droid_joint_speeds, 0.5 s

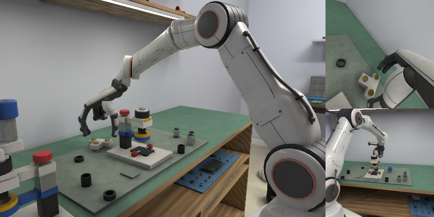R joints -5 31 79 19 52 -72, 754 159 71, 0 0 -100, 72 70 0, 97, tips 21 7 176, 34 125 178, 9 125 177, -14 57 94, -31 56 84. Torso joints 328. Base. Camera -117 462 359, 80 -56 -21, -57 -82 1

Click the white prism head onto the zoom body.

[0.00, 0.00, 0.02, 0.02, -0.02, -0.01, 0.28, 0.000, 0.000, 0.000, 0.000, 0.000, 0.000, 0.000, 0.000, 0.000, 0.000, 0.000, 0.000, 0.000, 0.000, 0.000, 0.000, 0.000, 0.000, 0.000]
